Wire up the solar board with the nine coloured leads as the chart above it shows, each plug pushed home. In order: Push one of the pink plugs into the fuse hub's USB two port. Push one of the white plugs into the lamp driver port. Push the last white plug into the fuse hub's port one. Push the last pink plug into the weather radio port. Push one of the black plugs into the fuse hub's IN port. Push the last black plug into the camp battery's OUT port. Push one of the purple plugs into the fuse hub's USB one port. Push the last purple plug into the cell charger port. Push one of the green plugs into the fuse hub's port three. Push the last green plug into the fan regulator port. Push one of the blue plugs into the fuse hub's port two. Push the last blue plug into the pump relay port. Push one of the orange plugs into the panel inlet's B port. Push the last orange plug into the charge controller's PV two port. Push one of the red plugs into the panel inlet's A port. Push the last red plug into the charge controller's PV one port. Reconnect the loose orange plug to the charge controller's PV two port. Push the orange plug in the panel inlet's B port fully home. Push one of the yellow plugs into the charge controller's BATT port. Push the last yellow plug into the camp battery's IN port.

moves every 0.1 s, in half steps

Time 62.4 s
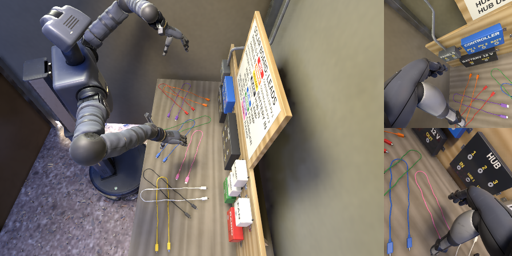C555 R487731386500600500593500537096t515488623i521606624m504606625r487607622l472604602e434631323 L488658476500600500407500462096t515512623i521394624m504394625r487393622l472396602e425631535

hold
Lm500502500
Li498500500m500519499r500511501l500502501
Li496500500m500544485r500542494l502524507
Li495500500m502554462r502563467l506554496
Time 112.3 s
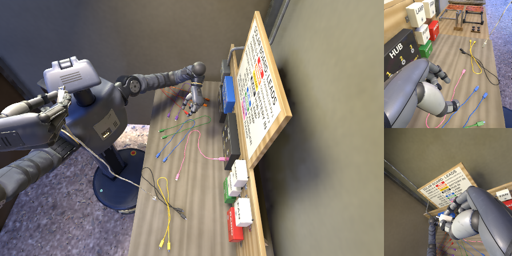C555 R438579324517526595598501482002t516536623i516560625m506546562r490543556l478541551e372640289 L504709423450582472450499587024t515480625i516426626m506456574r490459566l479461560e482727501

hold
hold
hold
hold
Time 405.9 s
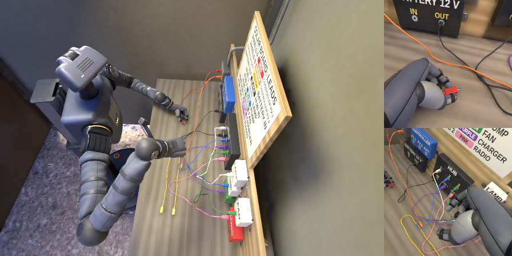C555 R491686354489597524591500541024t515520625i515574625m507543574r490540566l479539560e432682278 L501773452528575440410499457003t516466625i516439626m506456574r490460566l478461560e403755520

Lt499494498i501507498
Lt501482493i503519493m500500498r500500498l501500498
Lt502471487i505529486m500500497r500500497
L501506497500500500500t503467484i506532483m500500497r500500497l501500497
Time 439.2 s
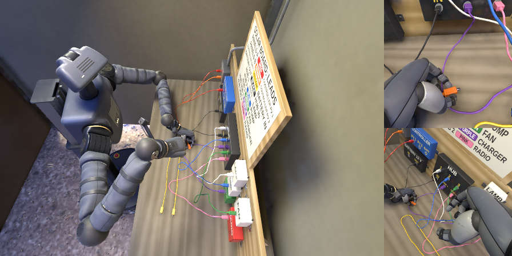C555 R491686354489597524591500541024t515520625i515574625m507543574r490540566l479539560e432682278 L510774406515585450405499468004t516467623i516441624m506456571r490460563l479461557e460726500

L501504502t501482494i503517494m500500497r500500497l501500498
L501504502t502474489i504524489m500500497r500500497l501499498
Li504523489m500500497r500500497l501499498
Lt502473489i503524488m500500497r500500497l500500498
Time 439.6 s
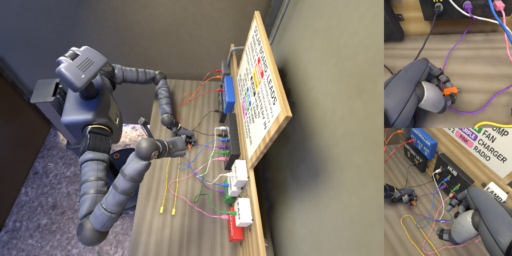C555 R491686354489597524591500541024t515520625i515574625m507543574r490540566l479539560e432682278 L510774406515585450405499469001t516466623i518443624m506456568r490460560l479460555e460726500

Lm500500497l500500498
Lm500500497r500499497l500500498
Lm500500497l500499498
hold
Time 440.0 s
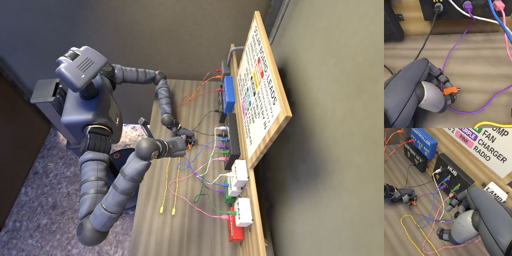C555 R491686354489597524591500541024t515520625i515574625m507543574r490540566l479539560e432682278 L510774406515585450405499469001t516465623i517443624m506456564r490459557l479459552e460726500

Li504525488m500499498r499499499l500499499
hold
L499500503
L492480510r500498499
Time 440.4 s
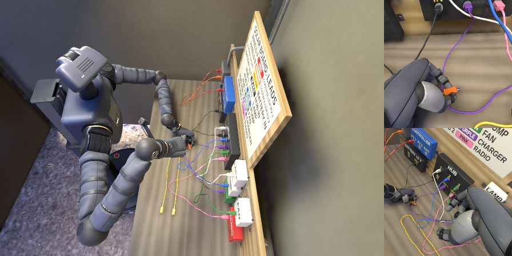C555 R491686354489597524591500541024t515520625i515574625m507543574r490540566l479539560e432682278 L510773406515586451405499468001t516465623i516443624m506455562r490458556l478459551e460726500

L484452520503498501500
L474422536506498501500t503481493i504519492l500499499
L466402551506494501500t502486495i502514494
L471394562504484502500t502483494i500517492
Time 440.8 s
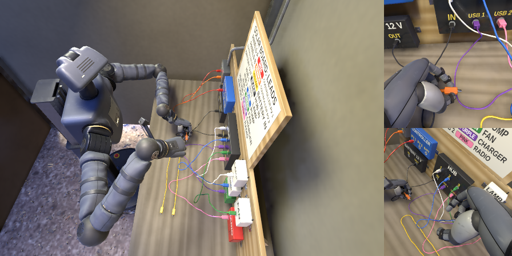C555 R491686354489597524591500541024t515520625i515574625m507543574r490540566l479539560e432682278 L505756415517587454407499465001t514465623i518442624m506455562r490457556l478458551e460718507

L487390568501472502500t505480492i499521490
L507392569499458498500t505477490i504523489
L524396570498448497500t505474488i505525487e510442505
L532402572496442498500e514412503
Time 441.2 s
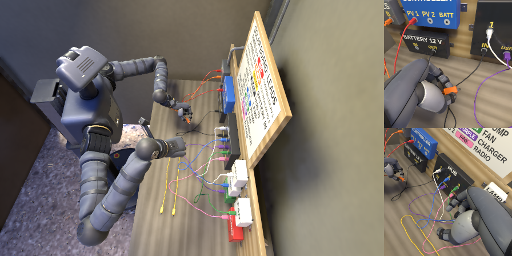C555 R491686354489597524591500541024t515520625i515574625m507543574r490540566l479539560e432682278 L507734430532586460422499437001t516465623i517442624m506455562r490457556l478458550e460706512

L539412575496438498500t504473488i504527486e513384501
L545430576497434495500i505527487e507386493
L547450577498432494500e505402485
L552472576498434494500e501414480
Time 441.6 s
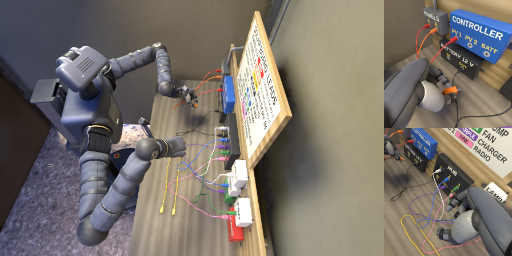C555 R491686354489597524591500541024t515520625i515574625m507543574r490540566l479539560e432682278 L517721447550584478461499408001t516465623i516443624m506455562r490457556l478458550e462684511

L558490574498436494500e503428472
L570504567499440496500e510444460
L580510557501448494500e517454446
L588514540502464496500e521472441
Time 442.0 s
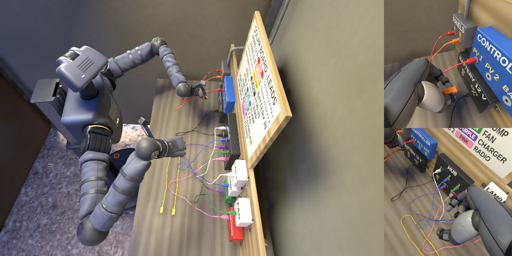C555 R491686354489597524591500541024t515520625i515574625m507543574r490540566l479539560e432682278 L533722462558581500501500400001t516465623i516443624m506455562r490457556l478458550e464671503

L588516521501478497500e523500444
L576516507
L558514501
L531508499
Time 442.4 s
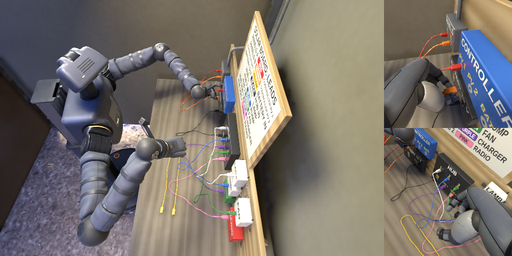C555 R491686354489597524591500541024t515520625i515574625m507543574r490540566l479539560e432682278 L548724464558581504508500400001t516465623i516443624m506455562r490457556l478458550e468673493

hold
Lt504476490i505524488
Lt503484494i503517493m500499500
Lt502490497i502511496
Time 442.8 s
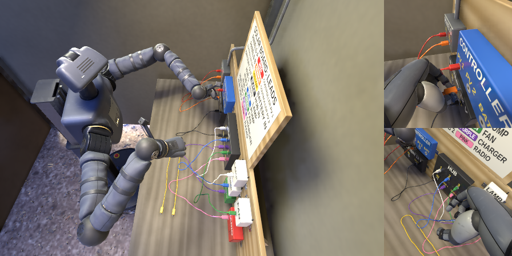C555 R491686354489597524591500541024t515520625i515574625m507543574r490540566l479539560e432682278 L548725464559581504507500400002t516465623i516442624m506455562r490457556l478458550e468673493

hold
L502500499t501489497
L501500497
hold
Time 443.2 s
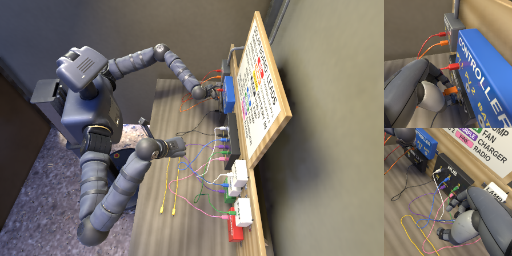C555 R491686354489597524591500541024t515520625i515574625m507543574r490540566l479539560e432682278 L548725463559581504507500400003t517466624i516442624m506455562r490457556l478458550e468673493

hold
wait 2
L501500502
L510498501t501487496i502512496
L518496498
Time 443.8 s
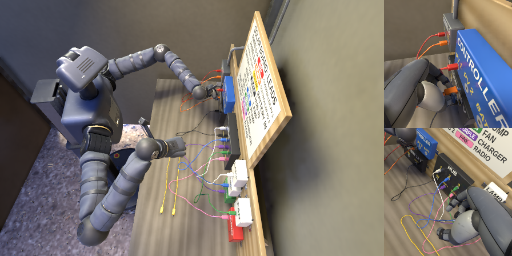C555 R491686354489597524591500541024t515520625i515574625m507543574r490540566l479539560e432682278 L550724463559581504507500400003t517466624i516442625m506455562r490457556l478458550e469673492

L518496498t501486496i502513495
L511498498
L507500500
L506500501
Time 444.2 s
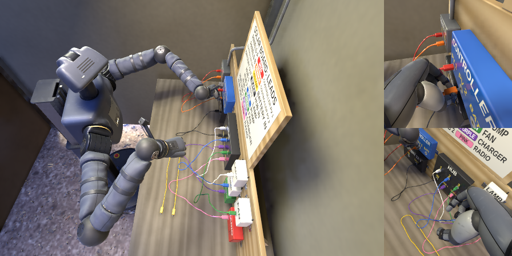C555 R491686354489597524591500541024t515520625i515574625m507543574r490540566l479539560e432682278 L552724463558581504507500400002t516466624i516442625m506455562r490457556l478458550e469674490

L506500501
L507500500500498500500
Lt502485495i502516494
Lt503485495
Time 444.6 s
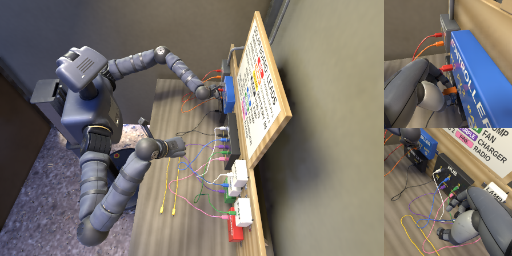C555 R491686354489597524591500541024t515520625i515574625m507543574r490540566l479539560e432682278 L553724463558581504508500400002t515466624i516442625m506455562r490457556l478458550e470674489

Lt504481493i503519492
Lt504478491i504522490
Lt504475489i505525488
Lt504473488i505527486
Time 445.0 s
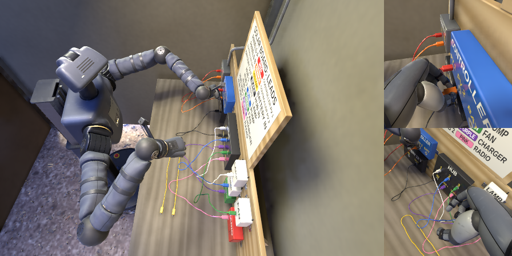C555 R491686354489597524591500541024t515520625i515574625m507543574r490540566l479539560e432682278 L553724463558581504508500400001t516464623i517443624m506455562r490457556l478458550e470674489

Lt505471486i506530483
Li506530484
L504500499499502498500
Lt505470486
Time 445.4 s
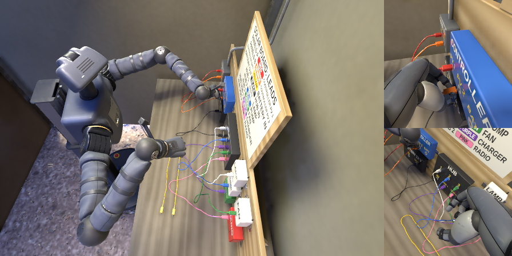C555 R491686354489597524591500541024t515520625i515574625m507543574r490540566l479539560e432682278 L553724463559581504507499400001t516465623i516443625m506454562r490457556l478458550e470674489

L506500498500502500500
L506502498
L506502498
L508504497
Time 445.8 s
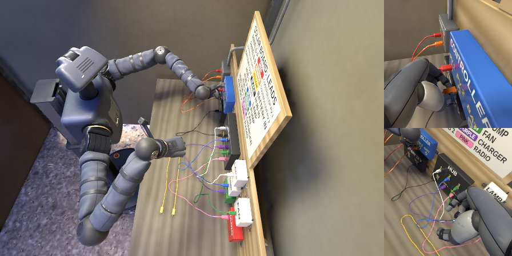C555 R490686354489597524591500541024t515520625i515574625m507543574r490540566l479539560e432682278 L553724463558581504507500400001t515465623i516442625m506454562r490457556l478458550e470674489

L509504496500496500500
L509504496500494500500
L511504495500494500500
L513506494499492498500
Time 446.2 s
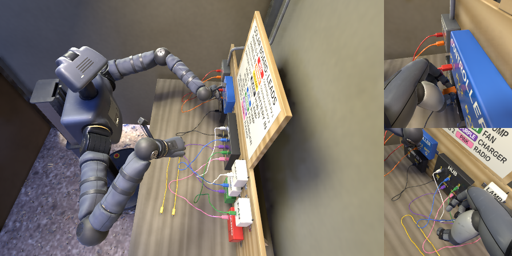C555 R490686354490597524591500541024t515520625i515574625m507543574r490540566l479539560e432682278 L554724463558581507511500401001t515464623i516442625m506454562r490457556l478458550e470675487

L516506492499492498500
L519506492500492500500
L519504492500494500500
L522504493500496500500
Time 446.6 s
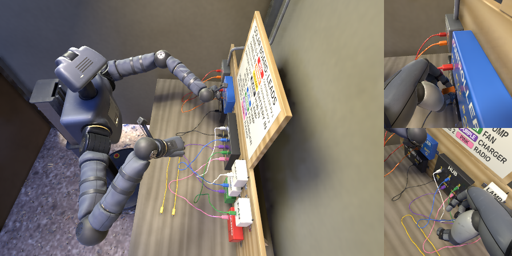C555 R490686354490597524591500541024t515520625i515574625m507543574r490540566l479539560e432682278 L554724462558581510517500402000t513463623i516441625m506454562r490457556l478458550e472676482

L523504495500496500500t506471486
L522504493
L518506495
L515506493
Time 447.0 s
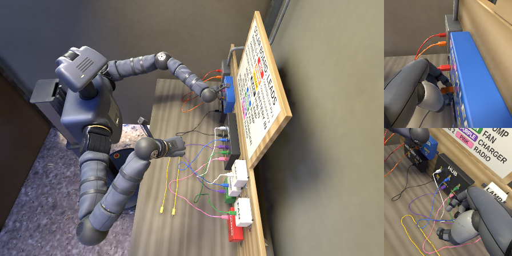C555 R490686354490597524591500541024t515520625i515574625m507543574r490540566l479539560e432682278 L556724462557581512520500402000t510461622i516440625m506454562r490457556l478458550e472677480

hold
Lt510474488
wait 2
L508506495
L502504496
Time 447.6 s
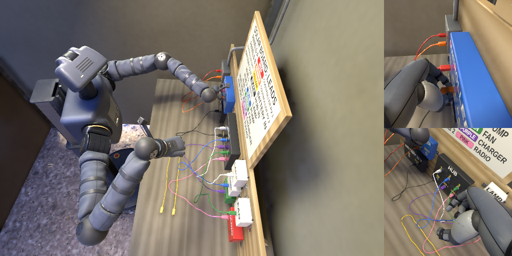C555 R490686354490597524591500541024t515520625i515574625m507543574r490540566l479539560e432682278 L556724462557581512519500402000t510461622i516440625m506454562r490457556l478458550e472677480

L498504497
L496504498
L496502498
hold
